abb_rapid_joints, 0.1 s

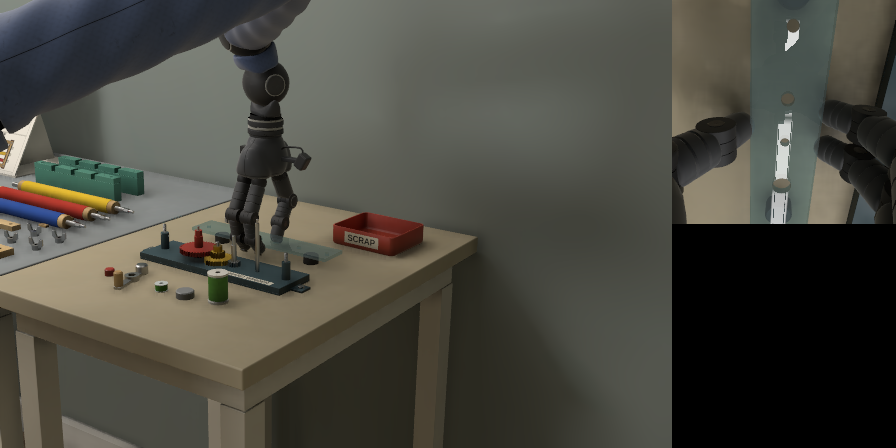R joints 116 23 -120 97 -68 22 -27, 805 -94 28, -1 0 -100, -99 -15 1, 47, tips 0 -34 176, 15 35 178, -15 35 178. Torso joints 548. Base. Camera -244 -1187 506, 72 64 -29, 67 -74 2
MoveAbsJ [116.2,23.0,-120.4,96.7,-68.0,21.7,-27.4], vmax, fine, tool0;
g_MoveTo 46.6;
Set_thumb [0.0,-34.0,176.4];
Set_index [15.2,35.2,177.9];
Set_middle [-15.2,35.2,177.9];
Set_torso [547.8];
Set_base [0.0,0.0,0.0];

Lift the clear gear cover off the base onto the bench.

MoveAbsJ [115.9,23.1,-120.4,96.9,-67.7,21.0,-27.2], vmax, fine, tool0;
g_MoveTo 32.0;
Set_thumb [0.0,-19.1,172.4];
Set_index [15.2,22.4,175.0];
Set_middle [-15.2,23.5,175.6];
